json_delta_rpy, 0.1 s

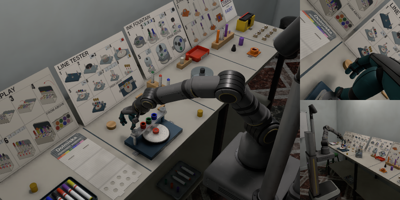R 530 208 936, 0 0 -100, 100 0 0, 33, tips 18 19 104, 20 65 105, 5 65 105. Base. Camera -228 975 1920, 50 -60 -62, -77 -64 -1

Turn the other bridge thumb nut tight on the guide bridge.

{"arm": {"position": {"x": -8.9, "y": 3.0, "z": 4.1}, "grip": 0.29, "thumb": {"thumb_x": 0.3, "thumb_y": 7.1, "thumb_z": -1.5}, "index": {"index_x": -0.5, "index_y": -4.1, "index_z": -0.5}, "middle": {"middle_x": 0.0, "middle_y": -4.1, "middle_z": -1.0}}}
